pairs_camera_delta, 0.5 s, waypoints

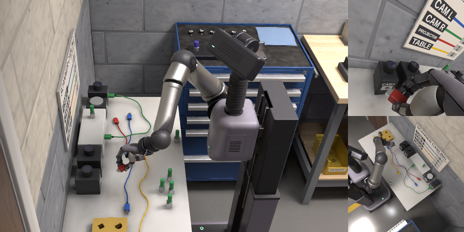R -181 180 1568, -32 85 43, -74 -50 44, 14, tips 13 27 104, 19 54 105, 5 53 105, -8 36 46. Base. Camera 1311, 5 -77 -64

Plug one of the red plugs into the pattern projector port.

position x=-29 y=-12 z=+146 rotation rx=-4.8 ry=+28.6 rz=+20.9 grip=-14 thumb thumb_x=+2 thumb_y=+29 thumb_z=-14 index index_x=-2 index_y=-16 index_z=-6 middle middle_x=-1 middle_y=-16 middle_z=-7 ring ring_x=+0 ring_y=+0 ring_z=+0
